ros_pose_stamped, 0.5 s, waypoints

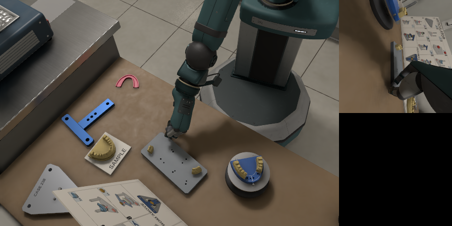R 634 -157 19, 16 -47 -87, 94 33 0, 0, tips 15 40 124, 17 53 124, 7 43 69. Camera 987 71 797, -45 -27 -85, -39 92 -9
pose: {position: {x: 0.6343, y: -0.1574, z: 0.0185}, orientation: {x: 0.558, y: 0.789, z: -0.150, w: 0.210}}
gripper: {position: 0.0000}
thumb: {thumb_x: 0.0152, thumb_y: 0.0397, thumb_z: 0.1239}
index: {index_x: 0.0166, index_y: 0.0534, index_z: 0.1240}
middle: {middle_x: 0.0067, middle_y: 0.0432, middle_z: 0.0688}

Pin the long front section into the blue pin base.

pose: {position: {x: 0.6629, y: -0.1766, z: 0.0181}, orientation: {x: 0.563, y: 0.785, z: -0.152, w: 0.210}}
thumb: {thumb_x: 0.0154, thumb_y: 0.0376, thumb_z: 0.1241}
index: {index_x: 0.0161, index_y: 0.0588, index_z: 0.1264}
middle: {middle_x: 0.0066, middle_y: 0.0435, middle_z: 0.0746}
